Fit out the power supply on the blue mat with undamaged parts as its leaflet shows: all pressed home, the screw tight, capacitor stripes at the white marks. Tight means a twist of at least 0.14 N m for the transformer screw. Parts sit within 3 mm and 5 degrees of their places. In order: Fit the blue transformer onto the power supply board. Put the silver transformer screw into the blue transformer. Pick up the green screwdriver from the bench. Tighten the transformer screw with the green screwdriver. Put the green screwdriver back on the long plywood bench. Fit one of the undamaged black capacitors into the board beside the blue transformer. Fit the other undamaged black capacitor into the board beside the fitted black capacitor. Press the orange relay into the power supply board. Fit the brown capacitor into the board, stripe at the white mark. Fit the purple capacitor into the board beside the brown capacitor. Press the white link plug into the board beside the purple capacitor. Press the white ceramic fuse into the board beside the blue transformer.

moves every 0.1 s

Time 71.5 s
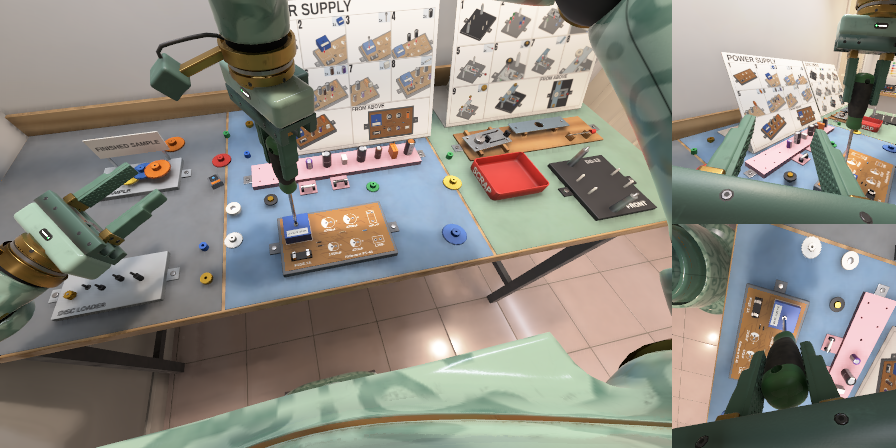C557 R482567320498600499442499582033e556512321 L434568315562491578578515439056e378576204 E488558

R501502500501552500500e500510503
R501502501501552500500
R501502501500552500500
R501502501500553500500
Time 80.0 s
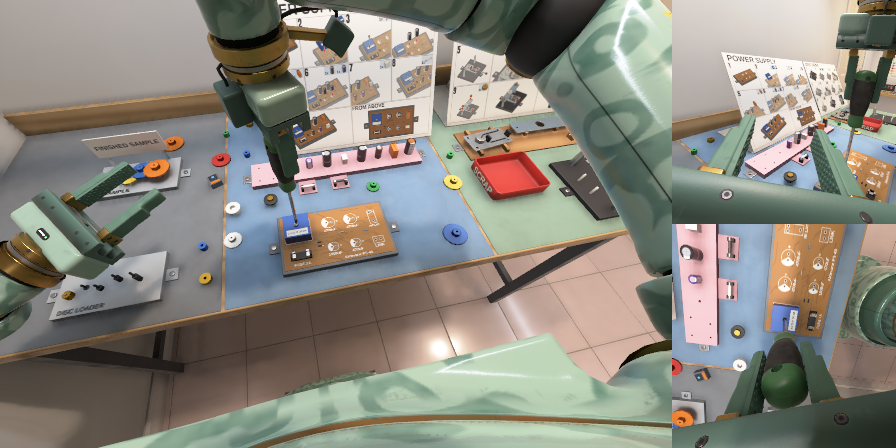C557 R483566320505600504562500422033e552523323 L434567315562491578578515439056e378575203 E488558

R499499501500449500500e503492499
R500499500500448500500
R499499500500448500500
R499499500500449500500
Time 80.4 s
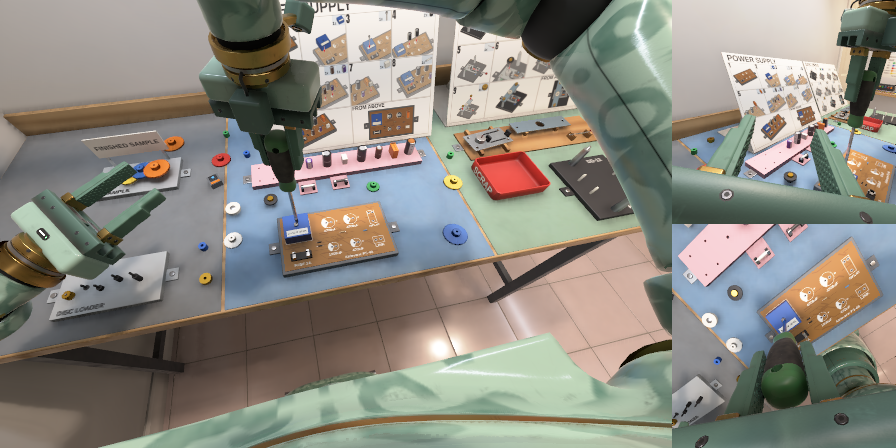C557 R483566320502600505599498489033e554519322 L434567315562491578578515439056e378575203 E488558

R499499499500449500500
R499499499500449500500
R498499499500449500500
R498499499500448500500
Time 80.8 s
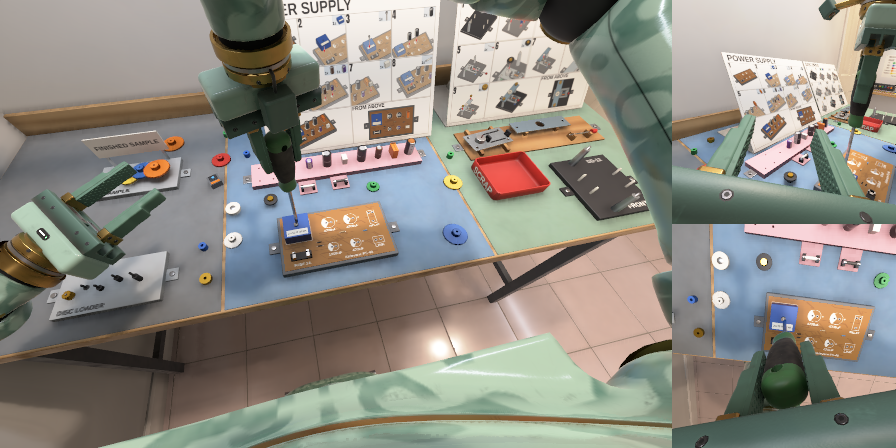C557 R482566320500600505579497562033e555515321 L434567315562491578578515439056e378575203 E488558

R499499499500448500500
R500499498499449500500
R500499498499449500500
R500499498500448500500e499497499
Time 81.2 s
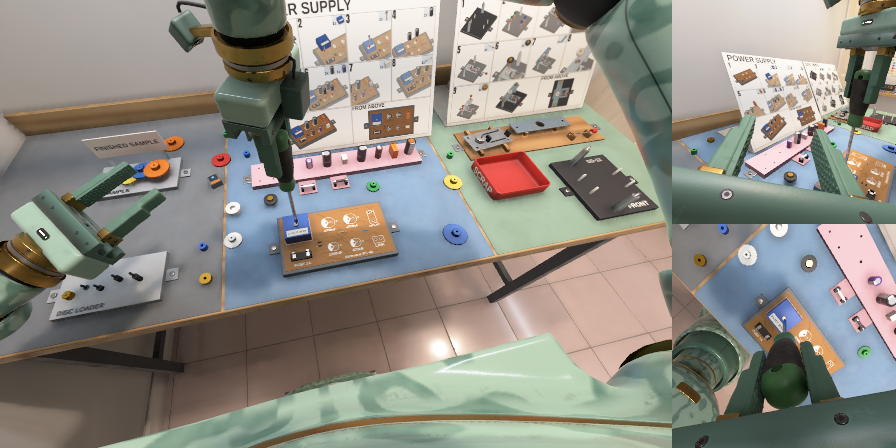C557 R482566320498600502512498599033e556512320 L434567315562491578578515439056e378575203 E488558

R500499498500448500500
R500500498500448500500
R501500498500449500500
R501499498500449500500
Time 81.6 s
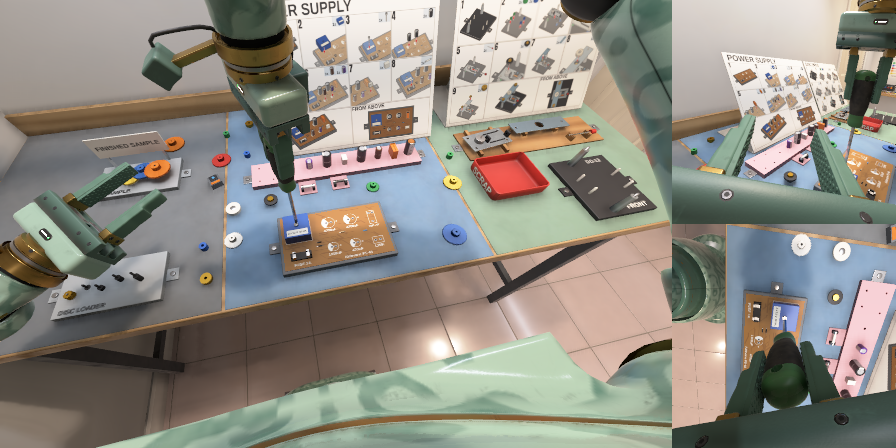C557 R482566319498600500438499579033e556510320 L434568315562491578578515439056e378575204 E488558

R501499498500448500500
R501499498500448500500
R501499499500448500500
R502499499500452500500
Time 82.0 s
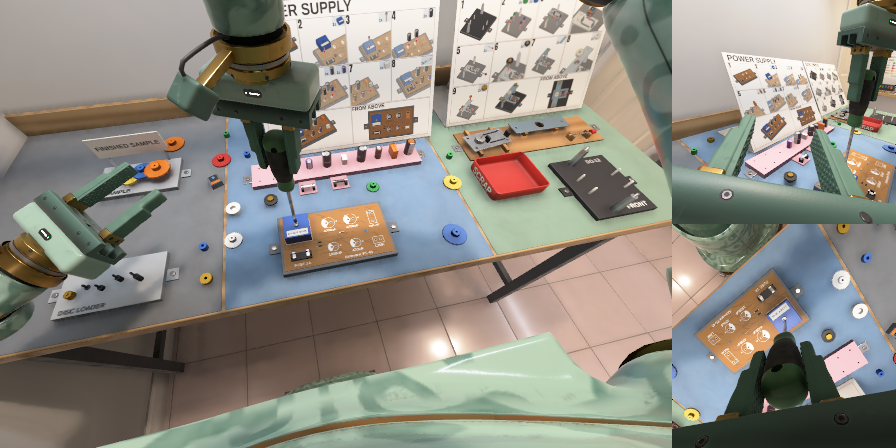C557 R482566319500600498401501512033e555507319 L434568315562491578578515439056e378575204 E488558

R501499499500470500500
hold
hold
R501500500500500500500
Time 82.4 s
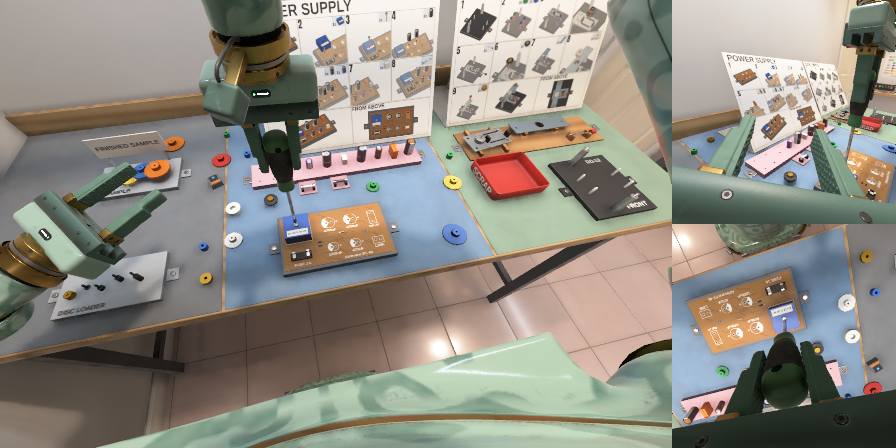C557 R482566319501600498401501485033e554506319 L434568315562491578578515439056e378575204 E488558

hold
hold
R500499500499500500500
R501500501498500500500
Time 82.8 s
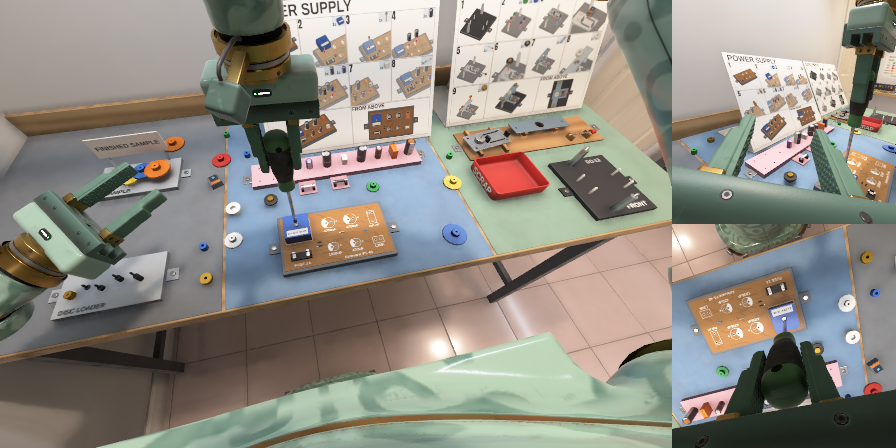C557 R482566319501600497401501485033e555507319 L434568315562491578578515439056e378575204 E488558

R501500501
hold
hold
R500504499
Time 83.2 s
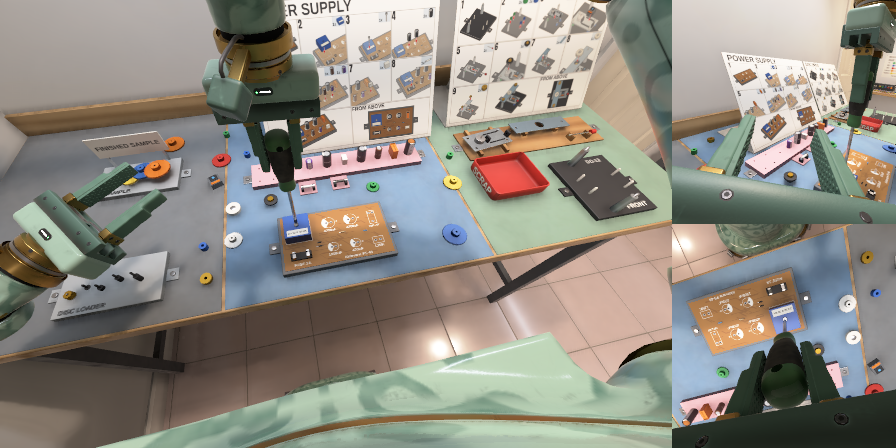C557 R483566320501600496401501485033e555507319 L434568315562491578578515439056e378575204 E488558

R500507500500502500500
R500505500500515500500
R500503500500529499500
R500503500500536499500
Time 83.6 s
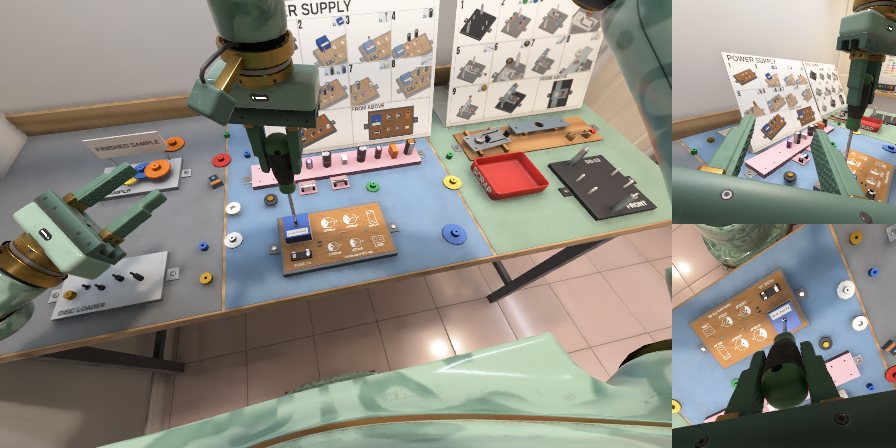C557 R482568320500600496401501514033e555508320 L434568315562491578578515439056e378575204 E488558

R501503500500535500500e504511504
R501503500500527500500
R501503501499518500500
R501503500500513500500
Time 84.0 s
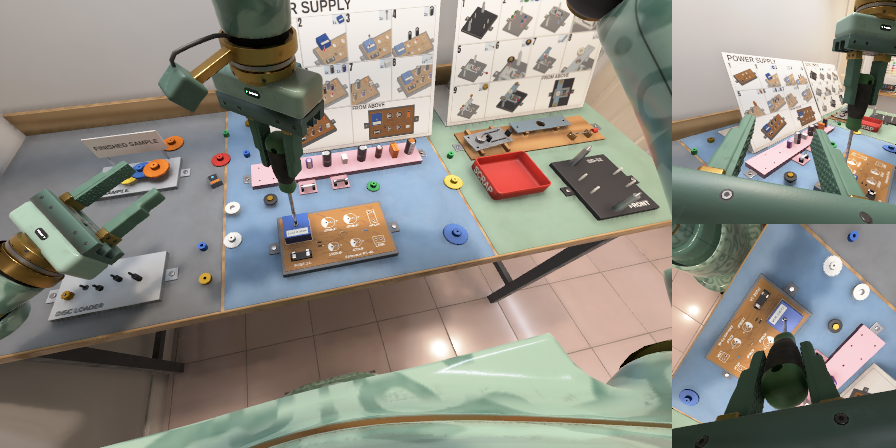C557 R482567319498600497412500548033e556510320 L435567315562491578578515439056e377575203 E488558

R501503500500512499500
R500503500500512499500
R500503500500514499500
R501503500500523500500
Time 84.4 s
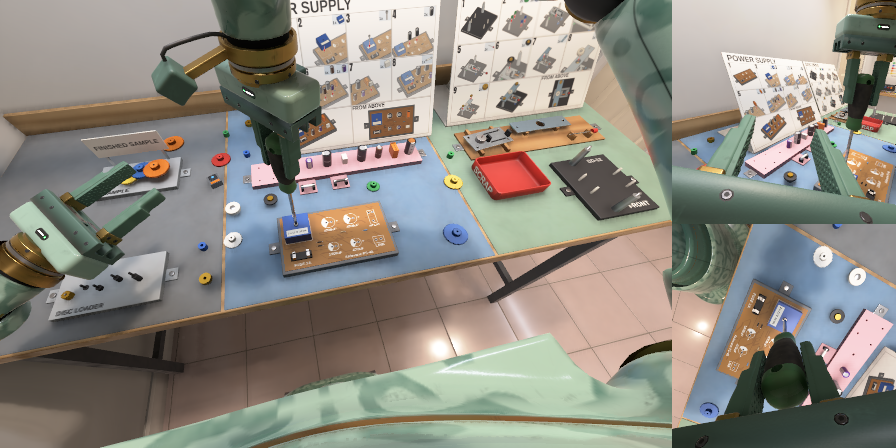C557 R482567319497600498424499565033e556511320 L435567315562491578578515439056e377575203 E488558

R501503500500532500500
R501503501500536499500
R500503501500537499500
R501503501500537499500
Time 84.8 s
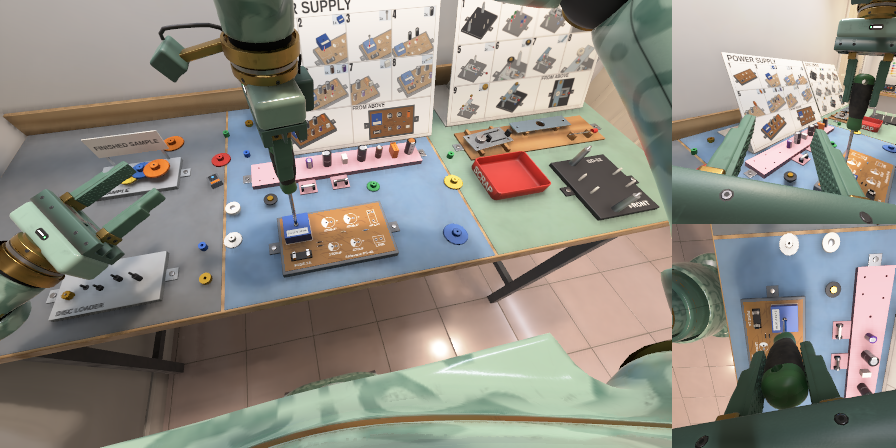C557 R482567320496600500468499595033e557512321 L435567315562491578578515439056e378575203 E488558

R501503501500535499500
R500499500500489500500
hold
hold
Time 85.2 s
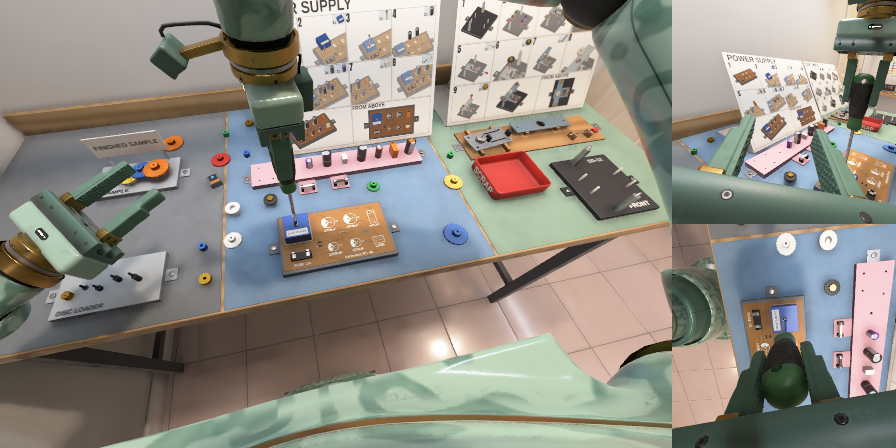C557 R482567320496600499466499594033e557512321 L435567315562491578578515439056e377575203 E488558

hold
hold
R501501500501507500500
R501503501501514500500
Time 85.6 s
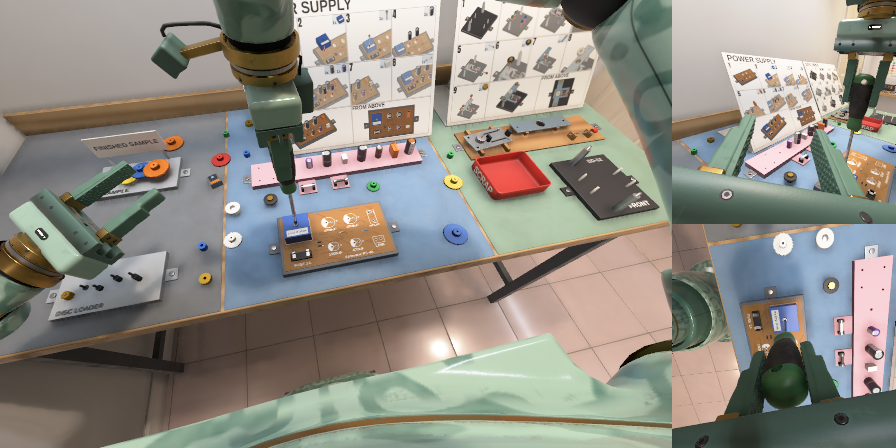C557 R482567320496600500472499596033e557512321 L435567315562491578578515439056e377575203 E488558

R501503501500514500500
R501503501500512500500
hold
R501503501501503500500
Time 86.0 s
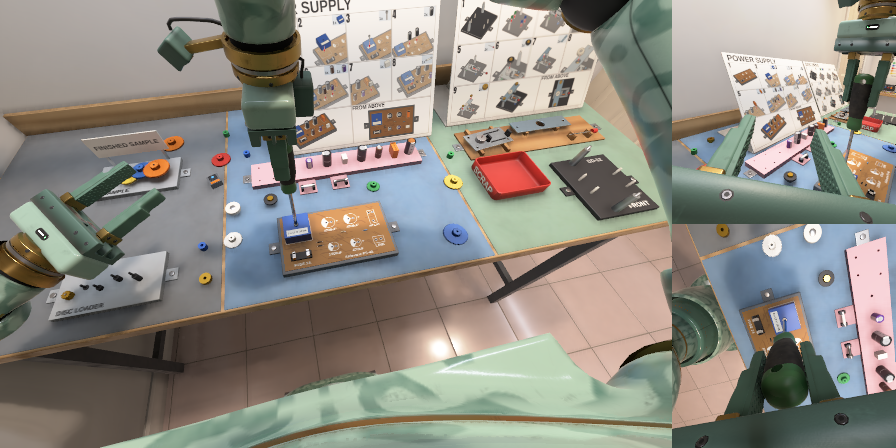C557 R482567320495600501485499599033e558513321 L435567315562491578578515439056e377575204 E488558

hold
hold
R500502501500498499500
R500500501500495499500
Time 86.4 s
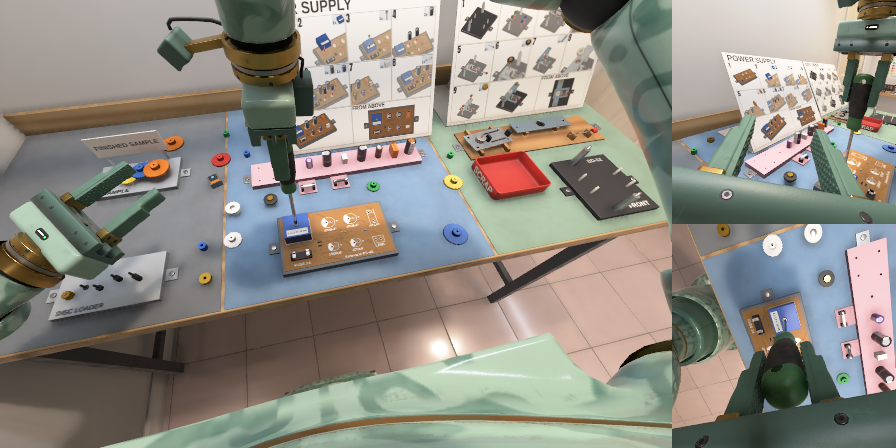C557 R482567320495600500483499599033e558513321 L435567315562491578578515439056e377575203 E488558

R501497500501496500500
R501494499
R501491500
R500491500500503500500
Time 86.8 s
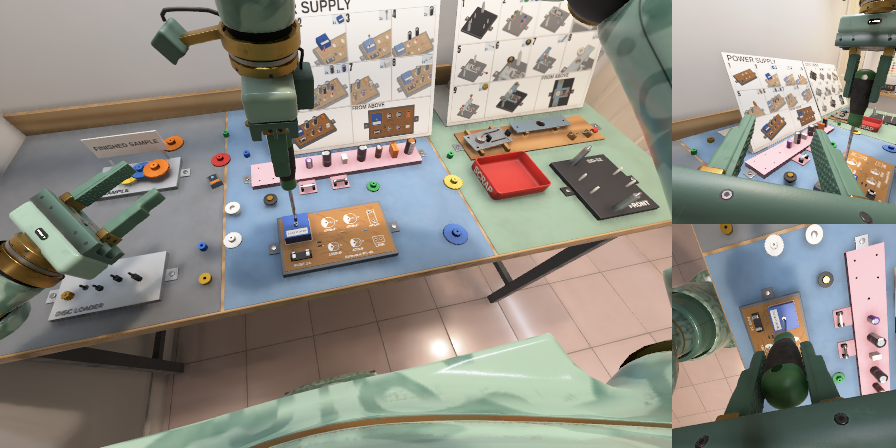C557 R482564320495600501481498598033e558511320 L435567315562491578578515439056e377575203 E488558

R500494500500522500500
R500497500500542499500
R500499500500550499500
R500500500500551500500e498507502
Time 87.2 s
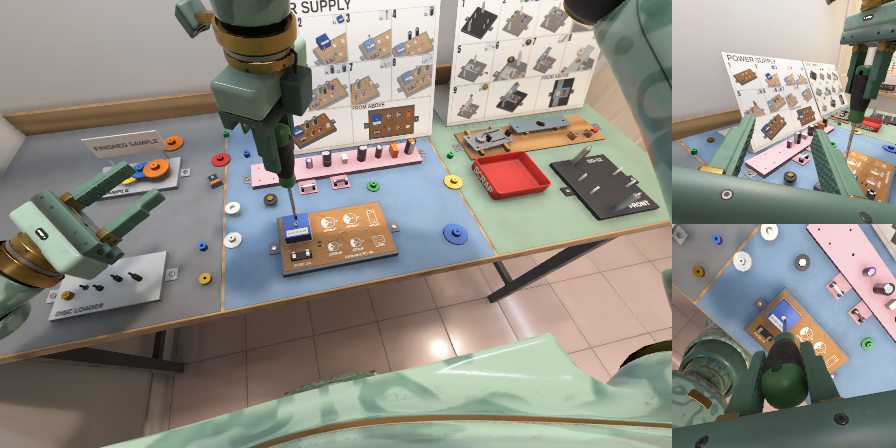C557 R482563320497600504541498591033e557511320 L435567315562491578578515439056e377575203 E488558

R501500500500552500500
R501500500500552500500
R501500500500552500500
R500499500500549500500
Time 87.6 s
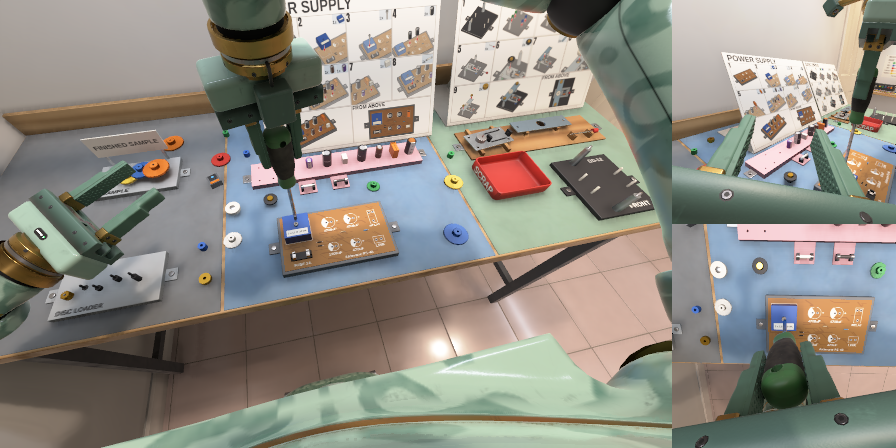C557 R483563320500600506594498535033e555514321 L435567315562491578578515439056e377574203 E488558

R493495501499533500500
R484492503498517501500
R477494504496513502500
R474498504495514503500e477510499
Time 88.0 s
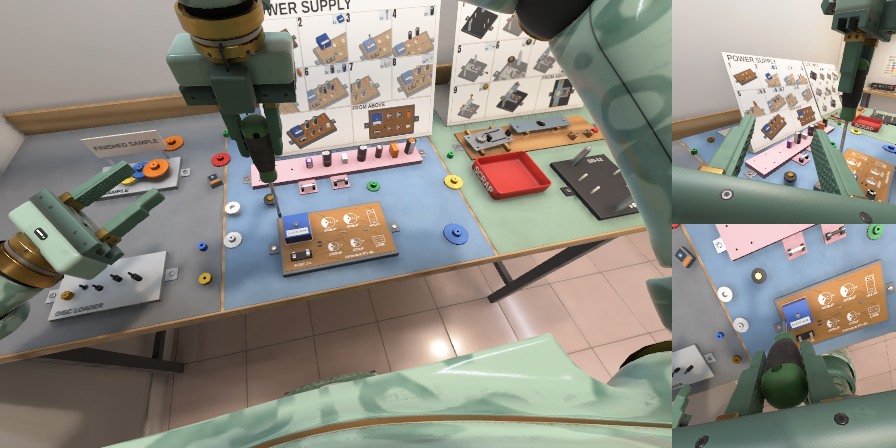C557 R475561322499600502600501505033e549514320 L435567315562491578578515439056e377574203 E488558

R474500505496515503500
R475501505496516504500
R477501504496516504500
R478501504496516504500
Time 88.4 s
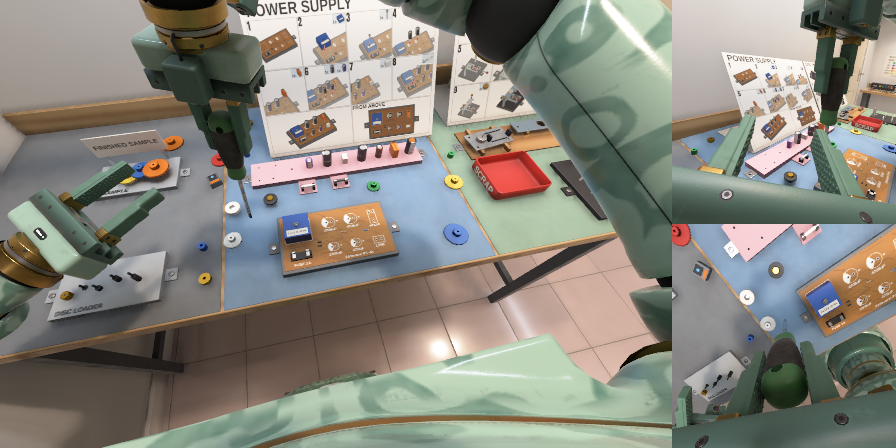C557 R464562324494600497598505481033e540518319 L435566315562491578578515439056e377574203 E488558

R478502505497516504500
R477502505497516505500
R476501504497516505500
R476501503497516505500
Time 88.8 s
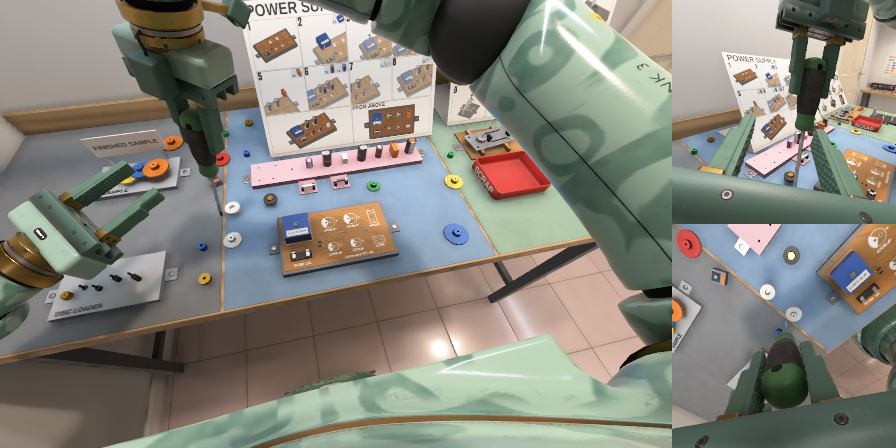C557 R454562326486599494590511457033e533522318 L435566315562491578578515439056e377574203 E488558

R473500499498517505500
R472499493498516505500
R473495482499510504500
R476493474500505502500
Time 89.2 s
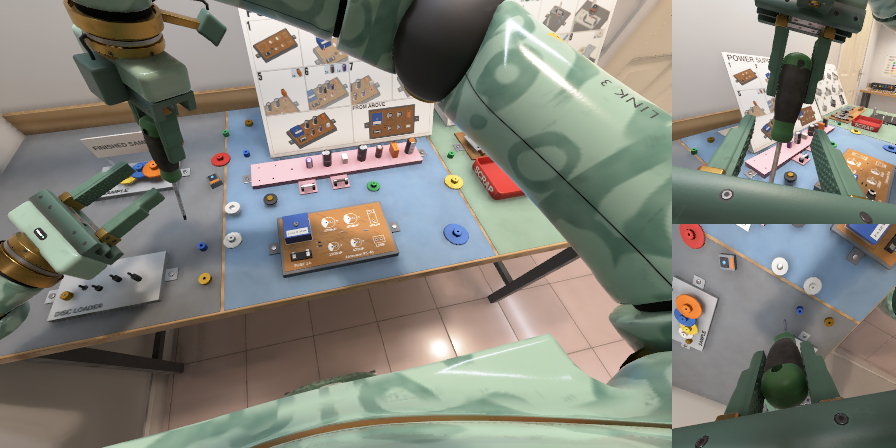C557 R442562321478598496579515440033e525524314 L435566315562491578578515439056e377574203 E488558

R481493476
R487495482
R494497490
hold
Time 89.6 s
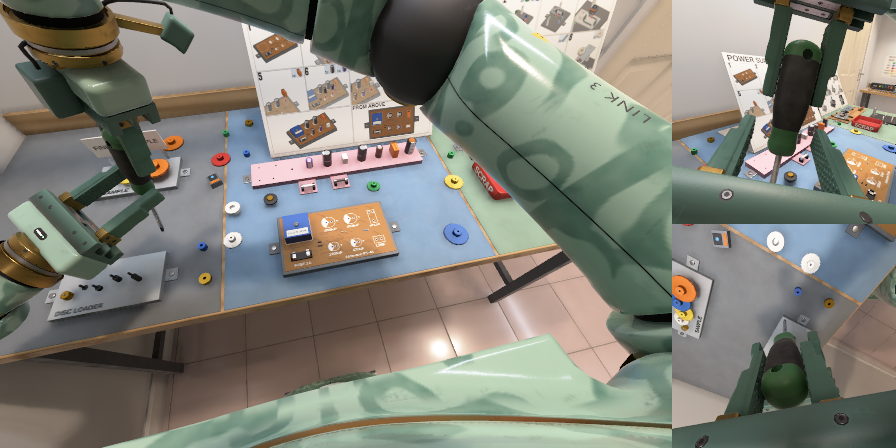C557 R437560315478598496578515440033e519523311 L435566315562491578578515439056e377574203 E488558

R501499499499500500500
L500500500500500500460
L500500500500500500460
L501499499500500500462
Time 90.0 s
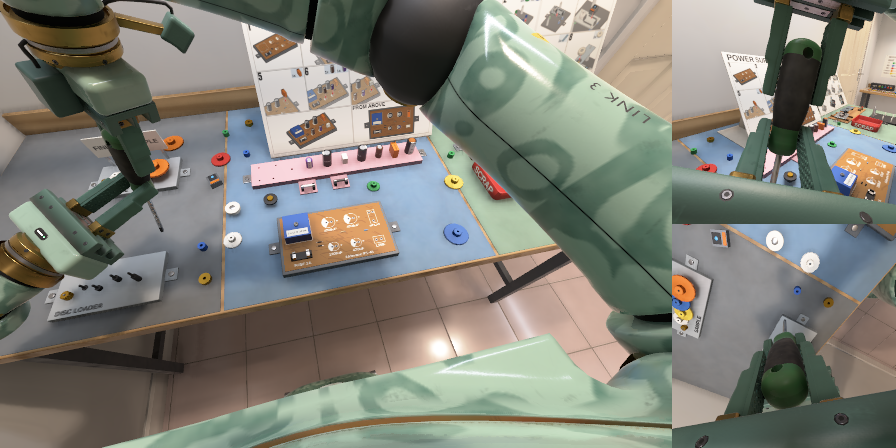C557 R437560315478597496578515439033e519523311 L435567315562491578578515439026e377575203 E488558

hold
hold
L500499500
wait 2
R500501499500500500519
hold
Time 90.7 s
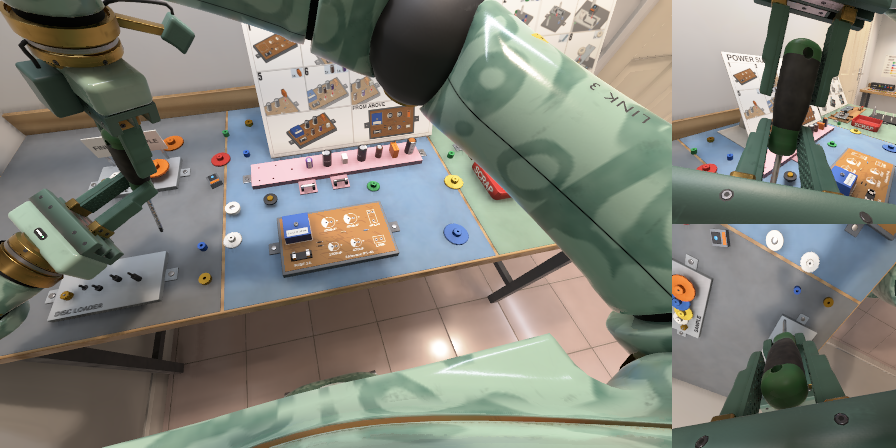C557 R437560315478597496578515439051e519523311 L435566315562492578578515439026e377574203 E488558

hold
R501499500
R501497500
R504485500
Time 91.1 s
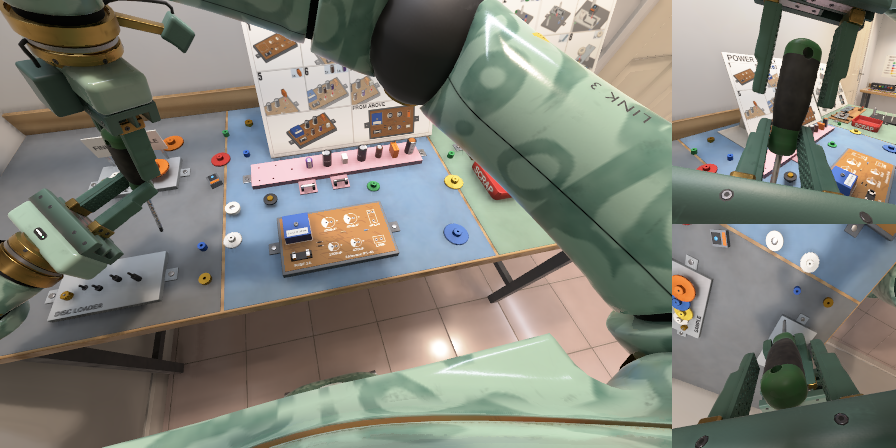C557 R437559315478597496578515439052e519523311 L435566315562491578578515439026e377574203 E488558

R507471501
R511460502
R516457506501498499500
R526469518503493498500
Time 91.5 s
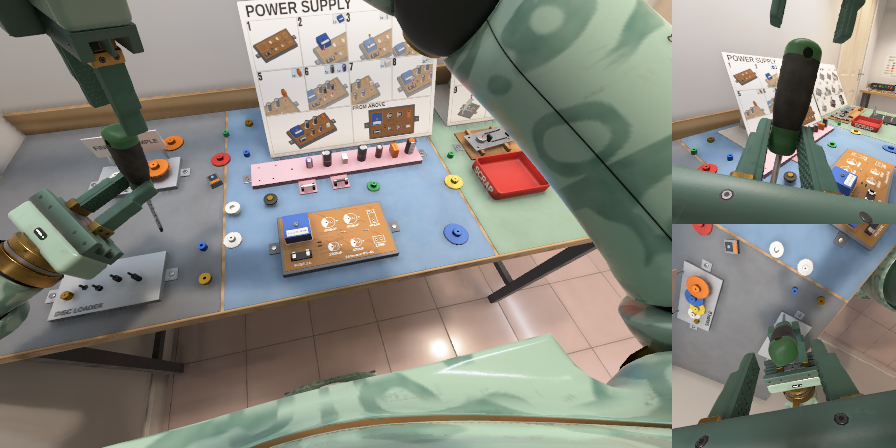C557 R443543317479598497580515442052e522513311 L435566315562491578578515439026e377574203 E488558

R535487530504488496481
R538503535505486495500
R536513534506484495500 L500500500
R532520529507484494500e523509511 L497499499497500499500
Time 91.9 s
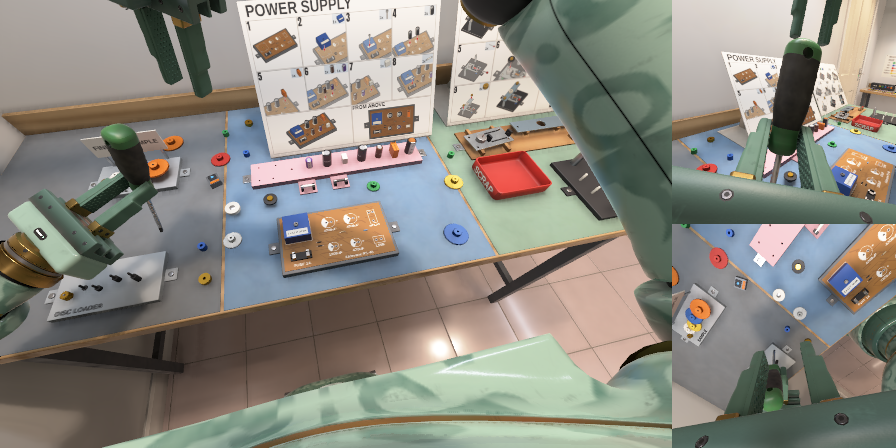C557 R459545332487599500592512462033e533509314 L434567315562492578578514439026e377574203 E488558

R529524526507484495500e520510511 L494498499493499498500
R526527524507484495500e520509509 L491499501489499497500
R524529523508484496500e520511509 L490500502485498496500
R523529522508484496500e521512508 L489499502483498495500
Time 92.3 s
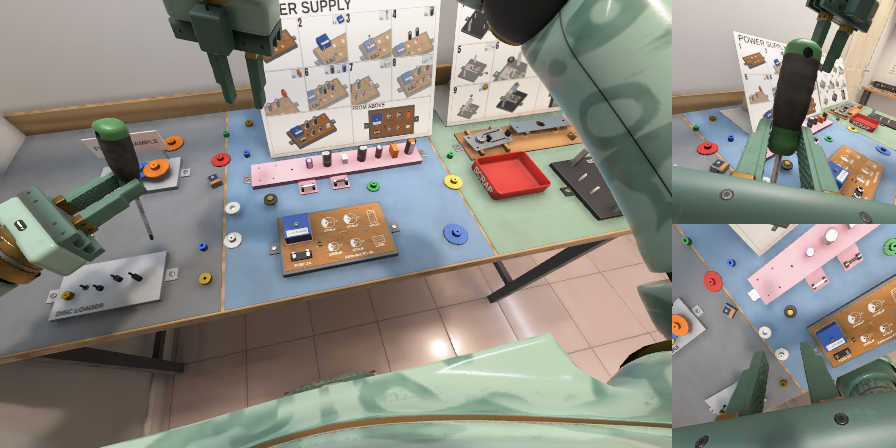C557 R470558343493599508599508487033e542514319 L430567315561504580580498439026e371563204 E488558

R523529521508484497500e521513508 L489499502483497495500
R522528521508484498500e524514507 L489499502483496496500
R522528521508485498500e524514506 L490500502483496496500
R519524517507487498500e521513505 L493500501486496496500
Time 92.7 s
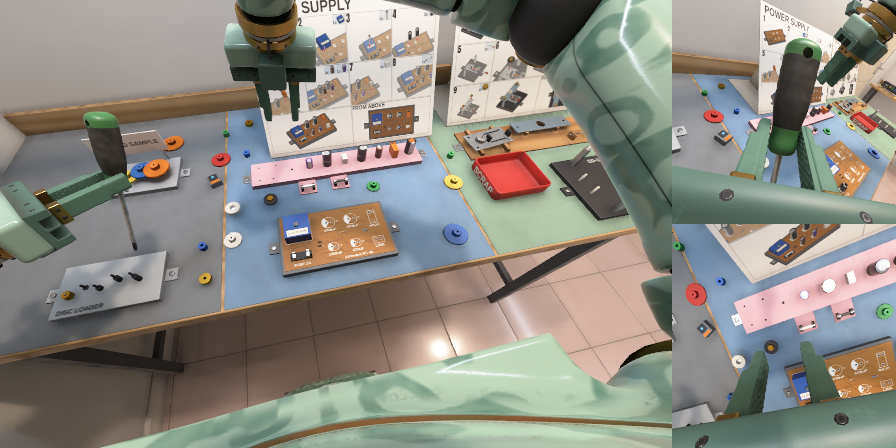C557 R480570352494598518599504512033e552520322 L425567317557520580582478447026e365543207 E488558

R515519514506490499500 L496500501490497497500
R513517512505492499500 L497499500492497497500
R515519514506491500500 L495499501490496497500
R520527519507487500500 L493500501486495496500
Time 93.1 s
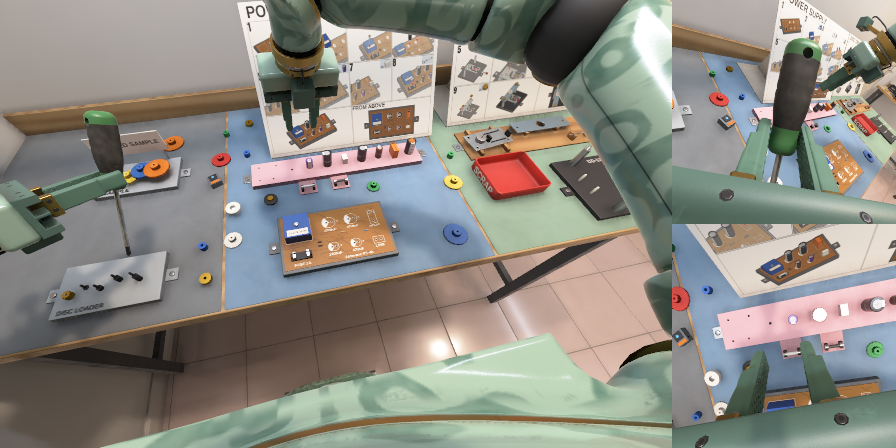C557 R486579358491596525596502527033e560526323 L423567317554529579583467455026e365537209 E488558

R524534522508486500500 L491500502484493496500
R522539521507487501500 L490500503484492496500
R517536516506489501500 L490501502484491496500
R510530509504493500500 L490501501484491496500
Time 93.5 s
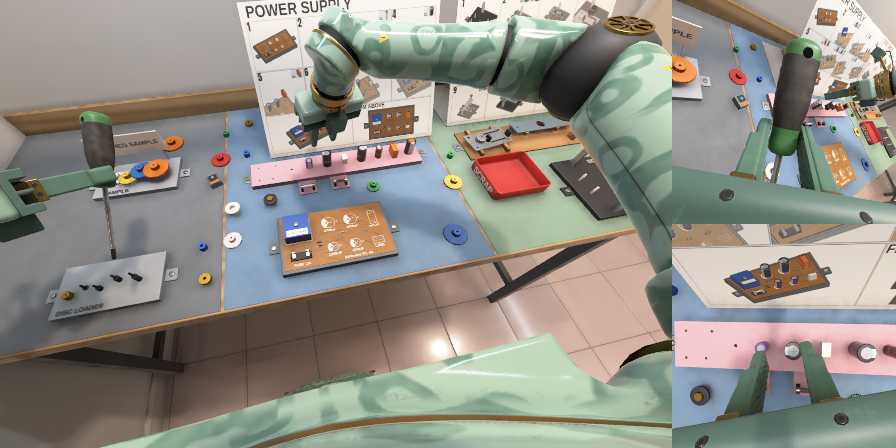C557 R494595366486594532589499545033e570536323 L419567318548545576584452475026e364536210 E488558

R505521504502497500500 L490500501485490496500
R502510502 L491501502485490496500
L492501502485490497500
R500499499 L493501501486489497500
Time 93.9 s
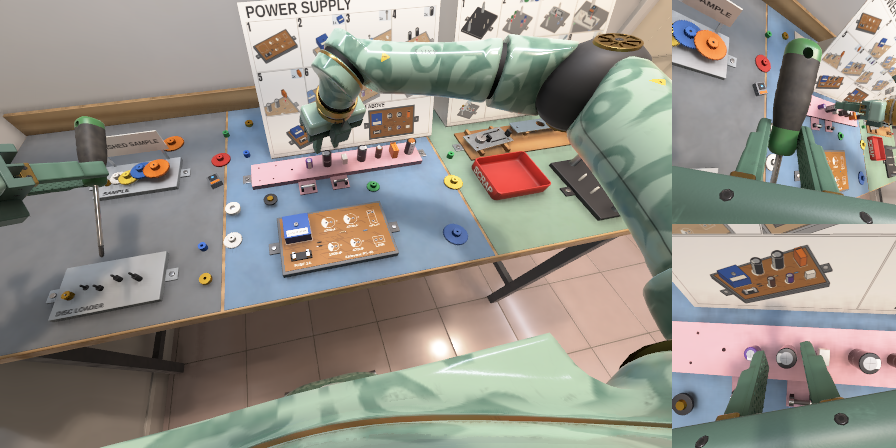C557 R495600367485593532589498546033e571539323 L415568319539559570583445500026e364532214 E488558

L493502501486489497500
L493502501486489497500
L492502501487488497500
L493503501487487498500
